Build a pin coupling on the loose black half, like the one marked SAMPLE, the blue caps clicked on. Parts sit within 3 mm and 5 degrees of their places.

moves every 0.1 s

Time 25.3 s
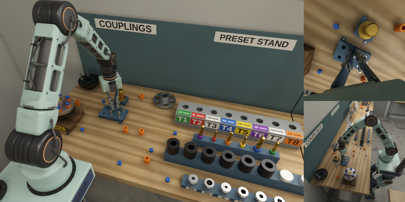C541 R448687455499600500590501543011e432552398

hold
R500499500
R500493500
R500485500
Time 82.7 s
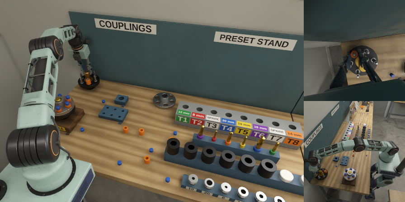C541 R398676522503598520599501483025e404589423

hold
hold
R500499500
R500492500
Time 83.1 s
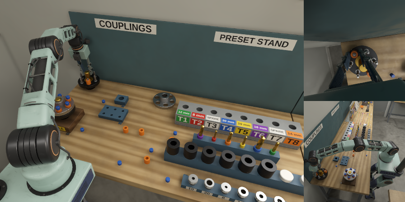C541 R398677522503598520599501483034e404589423

R500482500
R501470498499501500500
R505464493499503500500
R515474479498504500500
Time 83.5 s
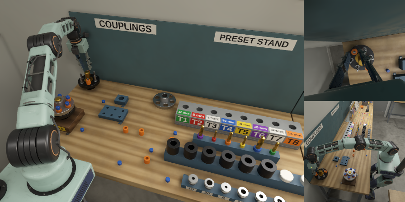C541 R399665521503598519598500481034e404584421

R524489463497505501508e503453476
R529498455497505501500
R529502454498505500500
R529505455497505500500
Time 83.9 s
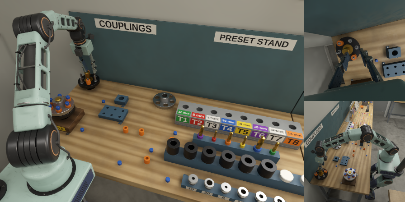C541 R411663504504599516597501474042e407563409

R528507456496505501500
R529508455496505501500
R529508455497505500500
R528508456497505500500
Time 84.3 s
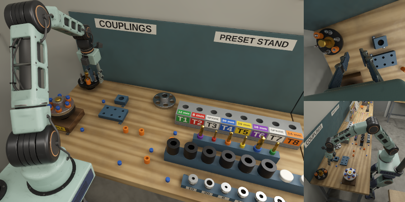C541 R423666484503599512594501467042e412552400

R529509456497506501500
R529509456497505501500
R528509456496505501500
R527510456496505501500
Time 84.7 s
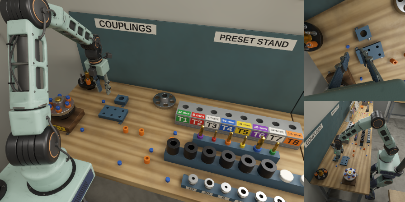C541 R436670465503600508591501459042e417545392

R528511457497505501500
R528511458497505501500
R528511457497505501500
R528512457497505501500
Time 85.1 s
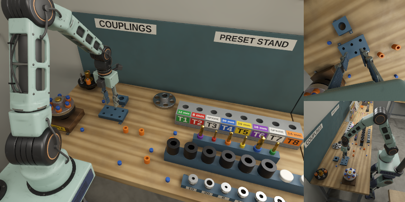C541 R449675446502600504588501453042e423542386

R528513458498505501500
R527513460498505501500
R525513462497505501500
R520512469497505501500
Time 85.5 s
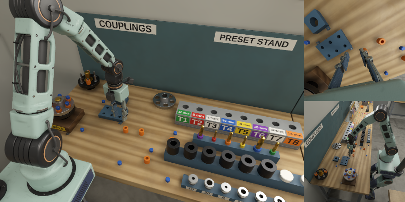C541 R461680428500600502584501446042e430540383

R515511476498504500500
R510509484
R506507491
R502504496
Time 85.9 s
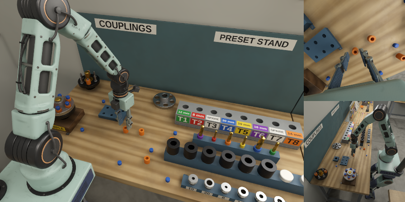C541 R466684420500600500582500443042e434541383

hold
R500500500
hold
hold
hold
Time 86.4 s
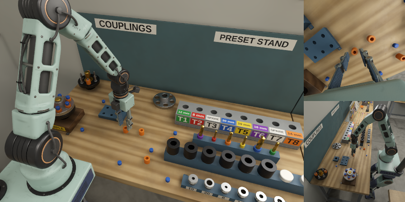C541 R466685420500600500582500443042e434541383

R500506500
R500511500
R500514500
R500513500
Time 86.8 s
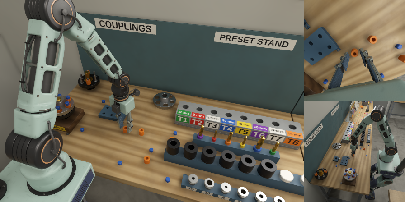C541 R466689420500600500582500443042e436543386

R500509500
hold
hold
R500500500500500500474
hold
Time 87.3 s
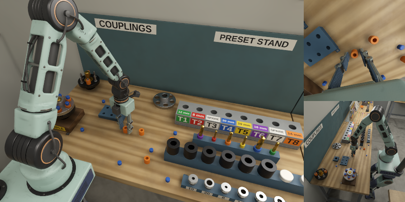C541 R466691420500600500582500443042e437545387

hold
hold
hold
hold
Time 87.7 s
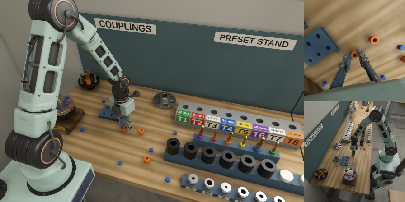C541 R466691420500600500582500443025e437545387

R500499500
R498494503
R495488508
R489484518500502500500
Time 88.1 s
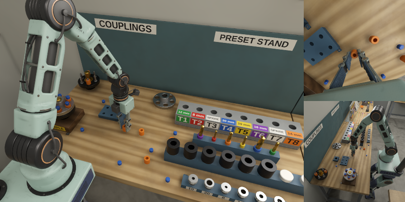C541 R465688422500600500582500443025e435543386

R483482528500505500500
R479482537500507500500
R477483540500508500500
R476485541500508500500
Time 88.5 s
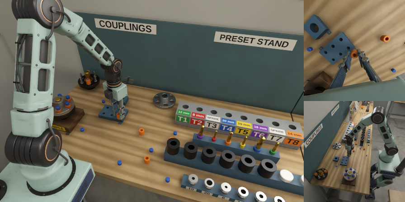C541 R456680436500600499576500435025e426543388

R475486542500508500500
R475487542500509500500
R475488542501509501500
R475489542501508501500
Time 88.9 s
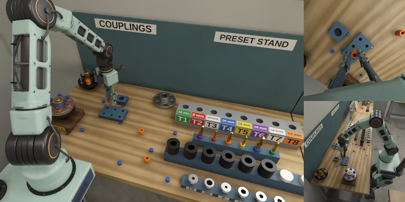C541 R445675455500600499567499426025e419547394

R475489543501508500500e483514517
R475490543501508500500e483516518
R475490543501509500500
R475491543501509500500
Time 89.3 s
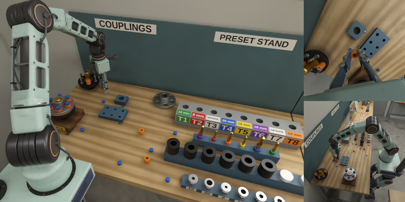C541 R435670471499600499558500419025e412554402

R475492542500508500500
R475492543500508500500
R476493543501509500500
R476494541501509500500
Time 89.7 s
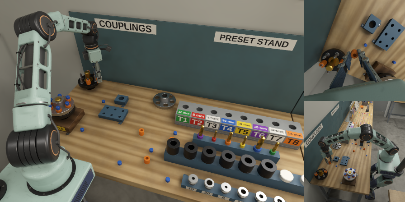C541 R422666492500600498545499411025e408567412

R478496538501508500500
R481498532501507501500
R486500525501505501500
R491502517
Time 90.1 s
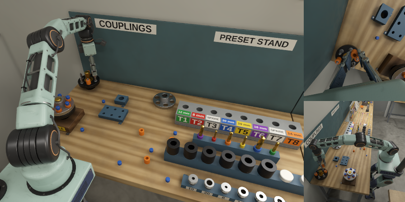C541 R414665506499600498536499407025e407582421

R495503510501501500500
R497502505
hold
hold
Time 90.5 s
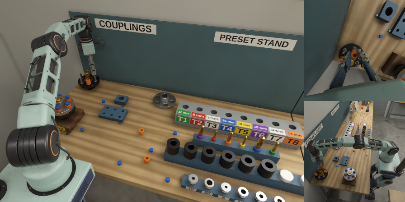C541 R412666509499600499535499406025e408586422

hold
R501501500
R501502500
R501504500
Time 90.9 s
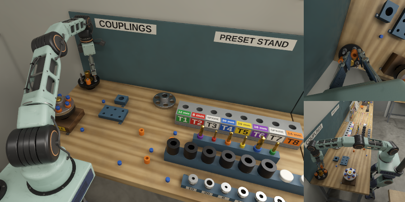C541 R412667509499600499535499406025e408586422

R500505500
R500505500
R500505501
R500505501
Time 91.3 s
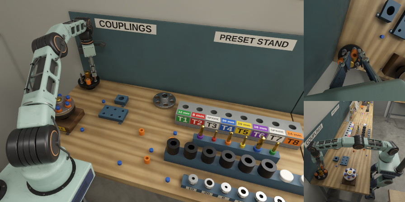C541 R412669509499600499535499406025e408587423

R500504500
R500504499
R500505500
R500506500
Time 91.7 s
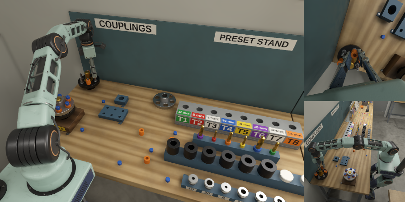C541 R412672509499600499535499406025e408587423

R500505500
R499505500
R500505500
R500505500
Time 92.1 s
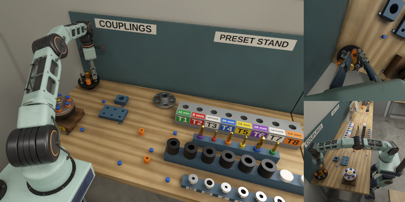C541 R412674509500600499535499406025e407588423

R500505500
R500505500
R500505500
R500505500
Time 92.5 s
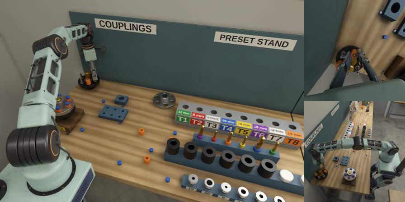C541 R412676509499600499535499406025e407589423

R500505500
R500504500
hold
hold
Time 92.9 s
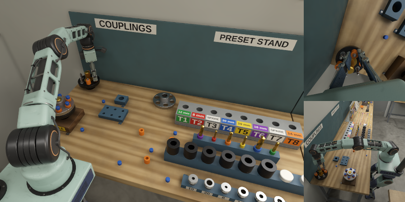C541 R412677509499600499535500406025e407589423

R500501500500500500510
R500501500500500500509
hold
hold
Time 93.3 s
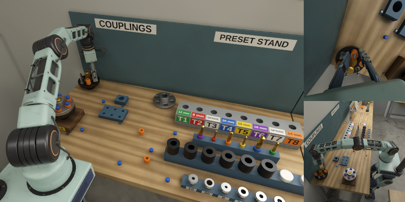C541 R412677509499600499535500406034e407589423

R500495500
R500488501
R501478499
R504469495
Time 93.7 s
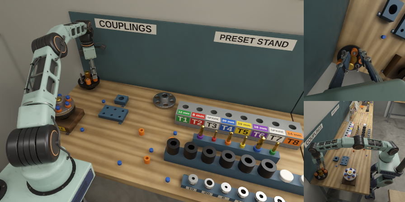C541 R413672509499600499535500406034e407587423

R511468485
R522477472
R529488462500500500508
R531495459
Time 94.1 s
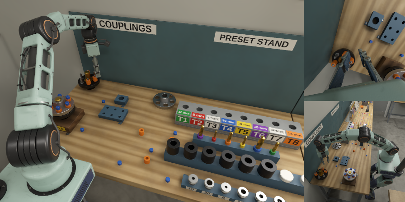C541 R423662496499600500535500406036e408570414

R531500459499500500500
R531504459
R531506460e506478481
R531506460
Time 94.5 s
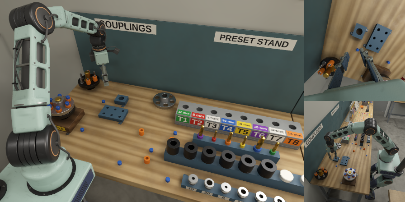C541 R437664478499600500535500406042e412556404

R531507460
R532508459
R531509460
R530510461
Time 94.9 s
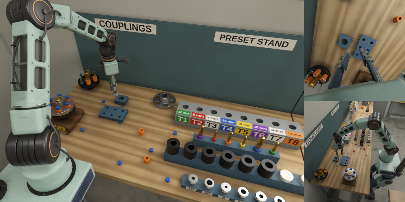C541 R450667461499600500535500406042e417549396

R531511461
R531511461
R530512461
R530512461
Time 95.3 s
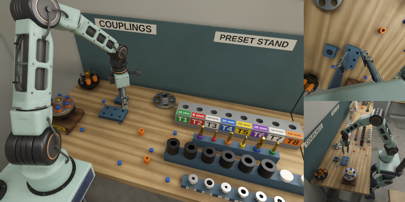C541 R464672443499600500535500406042e424545391

R530513461
R531514461
R529515463500500500500
R527514466
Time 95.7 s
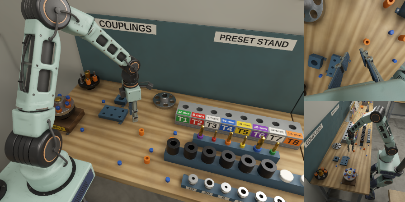C541 R477679427499600500535501406042e432544387

R524514470
R519513475
R513511483
R507508490
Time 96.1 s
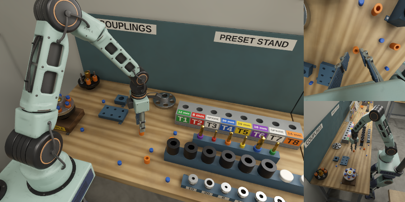C541 R485684417499600500535500406042e440545387

R504505495
hold
hold
hold
R500506500
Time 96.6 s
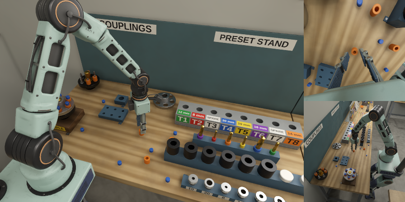C541 R485685416499600500535500406042e441545387

R500511500
R500514500
R500513500
R500508500
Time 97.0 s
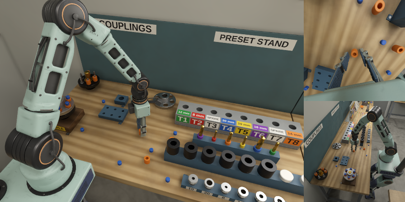C541 R485690416499600500535500406042e443548390

R500503500
hold
hold
R500500500500500500474
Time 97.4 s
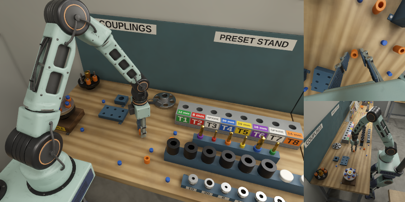C541 R485691416499600500535500406042e443548390

hold
hold
hold
hold
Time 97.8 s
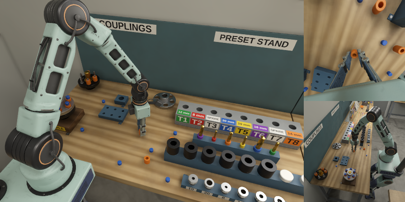C541 R485691416499600500535500406025e443548390

hold
R499499501
R495496505
R490491510
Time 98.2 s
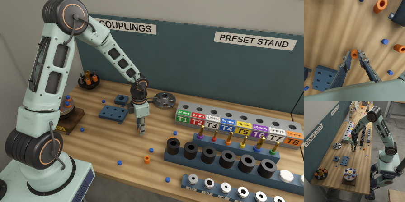C541 R484690418499600500535500406025e442548390

R481488519
R472486527
R465486533
R462486536
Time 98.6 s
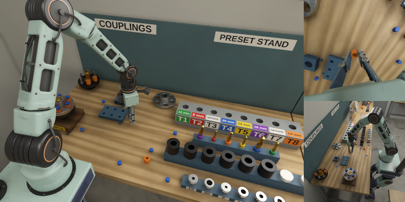C541 R471684430500600500535500406025e433546391

R462487537
R462488536
R462488536e474503506
R461488537
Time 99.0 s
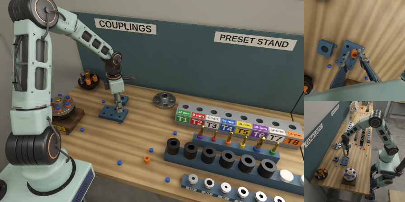C541 R454678446500600499535500406025e421546393

R461489538
R462490537
R462490537
R462489537
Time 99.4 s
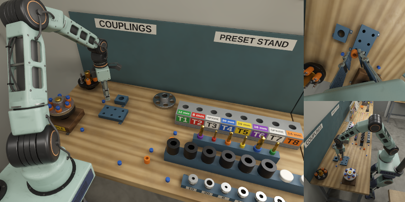C541 R437673462500600499535499406025e412550397

R462490537
R462491537
R461491537
R462492537
